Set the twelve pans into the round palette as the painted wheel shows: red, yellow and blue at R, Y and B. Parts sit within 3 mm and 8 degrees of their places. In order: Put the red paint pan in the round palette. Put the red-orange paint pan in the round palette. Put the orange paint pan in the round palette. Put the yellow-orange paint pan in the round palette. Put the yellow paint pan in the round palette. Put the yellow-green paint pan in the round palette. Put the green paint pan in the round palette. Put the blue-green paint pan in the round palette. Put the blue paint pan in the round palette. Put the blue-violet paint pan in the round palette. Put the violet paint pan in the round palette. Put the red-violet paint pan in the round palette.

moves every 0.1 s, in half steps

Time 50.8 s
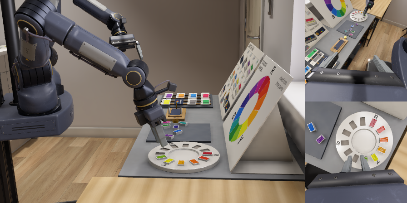C514 R504599517529595511536500407026e420501510 L472555652526568431405505469110e393470702

R509480599500496500500
R507484600e527470538
R508486602502498499500e529474539
R509488599502498499500
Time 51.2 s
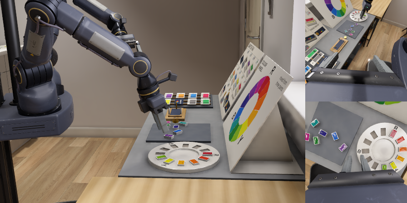C514 R506596539529595512537500407026e425495518 L472555652526568431405505469110e393470702

R508494602500496500500
R509496599
R507500600500498500500
R507504600500496500500
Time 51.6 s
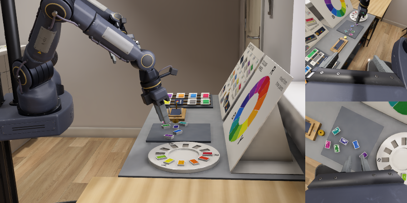C514 R507596561529595512539500408026e433492526 L472555652526568431405505469110e393470702

R507506593
R507510588502498499500
R504516571502498499500
R502520547500498500500
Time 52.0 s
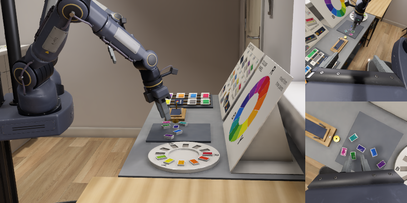C514 R509599578529595513541500409026e442493534 L472555652526568431405505469110e393470702

R500516528500498500500
R499508510
hold
hold
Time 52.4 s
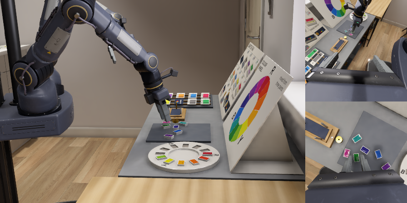C514 R509601580528595513542500409026e445494536 L472555652526568431405505469110e393470702

hold
R498512501
R499524498
R499526498
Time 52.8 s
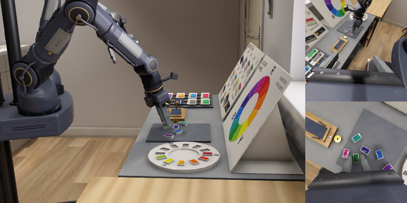C514 R509605579528595513542500409026e446496536 L472555652526568431405505469110e393470702

R498520501
hold
hold
hold
R498498501500500500474
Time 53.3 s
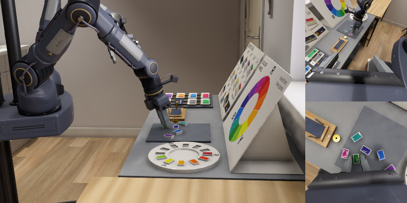C514 R509606580528595513542500409026e448497536 L472555652526568431405505469110e393470702

hold
hold
hold
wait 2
R499490498
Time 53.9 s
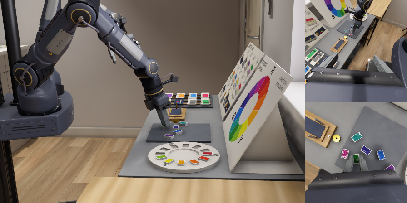C514 R509606580528595513542500409018e448497536 L472555652526568431405505469110e393470702

R498474497499502498500
R496466481499508498500
R493468456500516500500
R490476432500522500500
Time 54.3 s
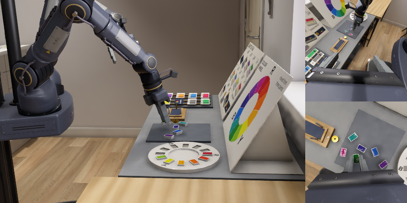C514 R509601575530595511536500407018e443493535 L472555652526568431405505469110e393470702

R488482415500522500500
R487486406500524500500
R488488403500524500500
R488492403500524500500
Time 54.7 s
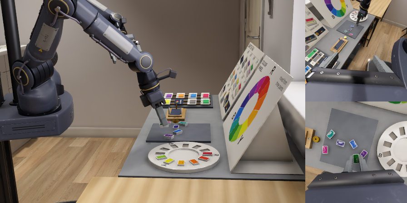C514 R506598555531595506519500402018e434490529 L472555652526568431405505469110e393470702

R486496404500522500500
R487498401498522501500
R487502401498524501500
R487506406499524498500
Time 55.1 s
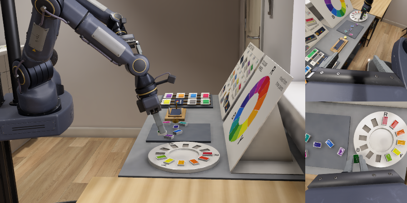C514 R504598534531595501502500400018e428490525 L472555652526568431405505469110e393470702

R486508409499524498500
R488512424500522500500
R490520439500520500500
R492522463500514500500
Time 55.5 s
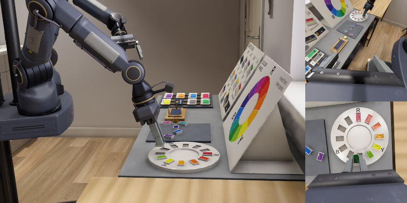C514 R502601517531595496485500401018e426493521 L472555652526568431405505469110e393470702

R496516486
R499508498
R499502503
hold
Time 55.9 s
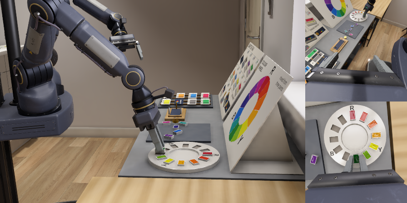C514 R502604515531595495482500402018e427494520 L472555652526568431405505469110e393470702

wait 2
R498500501
R496504500
R496510500
R498512501
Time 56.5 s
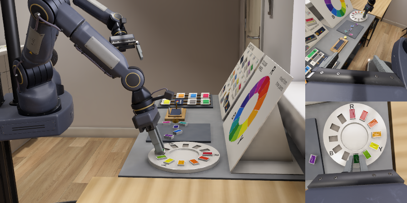C514 R502605515531595495482500402018e427495520 L472555652526568431405505469110e393470702

R499508503
hold
hold
hold
R498498501500498500510
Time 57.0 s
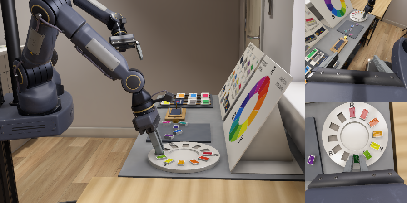C514 R502606515531595495482500402018e428495520 L472555652526568431405505469110e393470702

R498498501500498500508
R498498501500500500500
hold
hold
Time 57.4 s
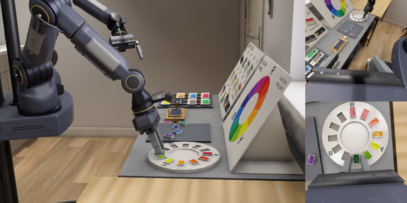C514 R502606515531595495483500401026e428495519 L472555652526568431405505469110e393470702

hold
R498490501
R499474503500502500500
R504466519500506500500
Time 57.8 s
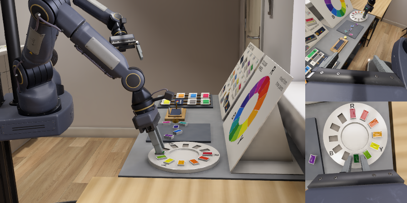C514 R502604515531595495482500402026e427494520 L472555652526568431405505469110e393470702

R513466543499510498500
R523472568499514498500
R528476583500516500500
R531480593500516500500
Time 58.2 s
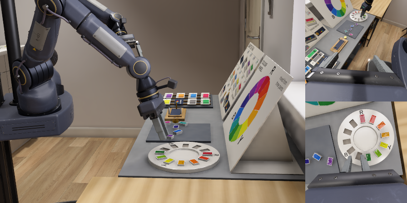C514 R506598528531595492473500404026e431489528 L472555652526568431405505468110e393470702

R531484593500516500500
R529488594500516500500
R530490591500516500500
R531492593499516498500
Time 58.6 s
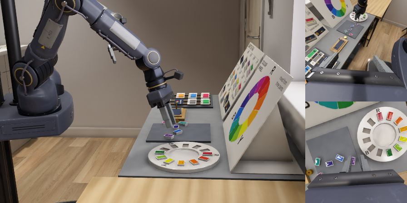C514 R513596548530595488462500408026e439488538 L472555652526568431405505469110e393470702

R532498595499516498500
R531502593500514500500
R532504595500514500500
R529506590500516500500
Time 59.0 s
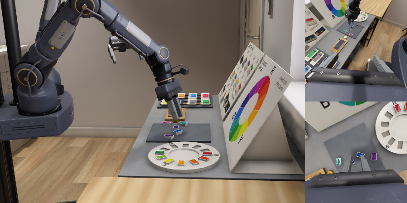C514 R520596569528595484451500413026e450491550 L472555652526568431405505468110e393470702

R527510582499516498500
R520514567499514498500
R513520546500512500500
R507518524502508499500
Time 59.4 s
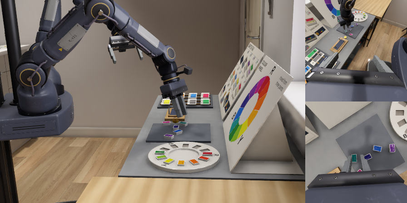C514 R525599583527594481442499418026e457496560 L472555652526568431405505469110e393470702

hold
hold
R497500499500500500500
hold
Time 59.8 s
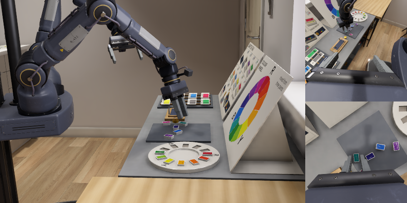C514 R525601584527594481441500419026e458497561 L472555652526568431405505469110e393470702

R500506500
R500518500
R499524498
R499522498
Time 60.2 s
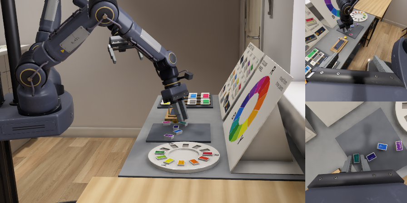C514 R525604584526594481441500419026e460499562 L472555652526568431405505469110e393470702

R497514499
hold
R498500501
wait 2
R497498499500500500474
hold
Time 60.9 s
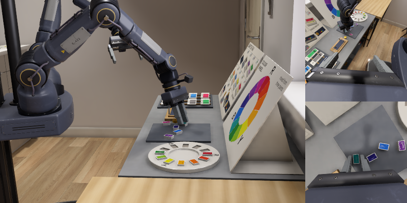C514 R525607584526594481441500419026e461500562 L472555652526568431405505469110e393470702

hold
R500498500
hold
hold
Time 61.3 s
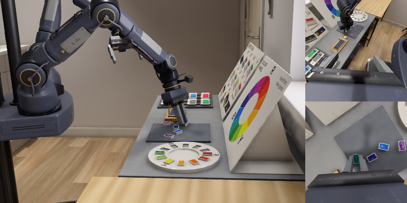C514 R525607584526594481441500419018e461500562 L472555652526568431405505469110e393470702

R497488499
R496472498
R493466483500502500500
R485470458
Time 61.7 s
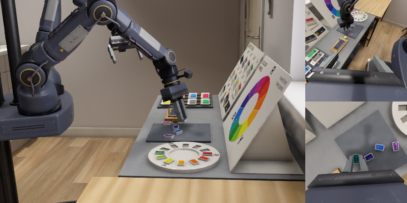C514 R524601582526594480440500420018e459497561 L472555652526568431405505469110e393470702

R477476432500502500500
R471482418
R469488411500504500500
R468490410
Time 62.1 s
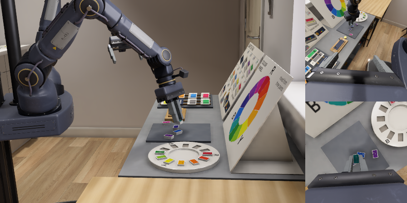C514 R519598564526594480439500421018e451492551 L472555652526568431405505469110e393470702

R468492405
R467494408500502500500
R467498408500504500500
R469502411
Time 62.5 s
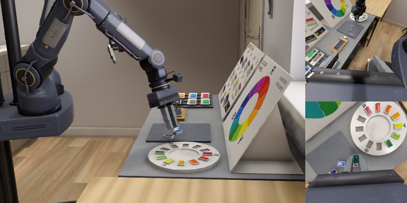C514 R512598544526595480437500422018e443488542 L472555652526568431405505469110e393470702

R468506410498502501500
R469510414498504501500
R474514427
R480520442499502498500
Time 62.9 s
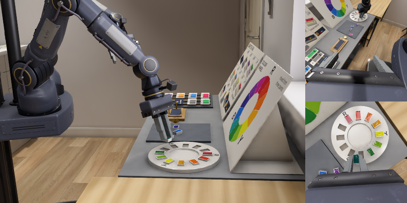C514 R507601526525594479436500423018e438489535 L472555652526568431405505469110e393470702

R486520464
R492516486
R496510498
hold
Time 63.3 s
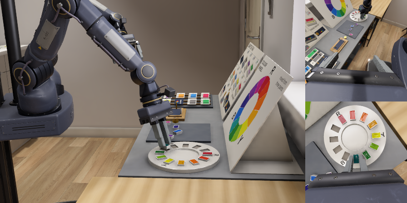C514 R506604523525594478436500423018e438490534 L472555652526568431405505469110e393470702

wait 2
R498500501
R498504501
R498510501
R498512501500498500500
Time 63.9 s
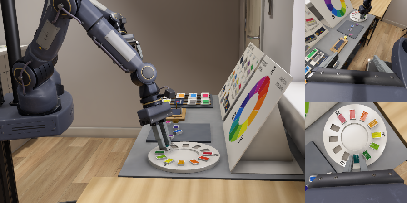C514 R506605523525594478436500424018e439491534 L472555652526568431405505469110e393470702

R498508501
R498502501
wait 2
R498500501500500500510
R498498501500500500508
hold
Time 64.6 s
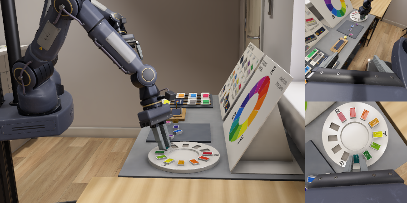C514 R506607523525594479436500423018e440492534 L472555652526568431405505469110e393470702

hold
hold
hold
R498486501
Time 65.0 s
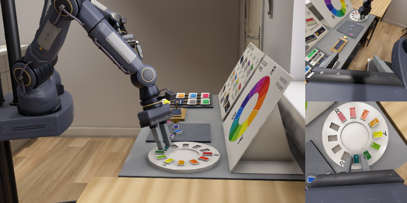C514 R506606523525594479436500423026e440492534 L472555652526568431405505469110e393470702

R499466503500502500500
R504456519500504500500
R513458543500508500500
R520468567500510500500
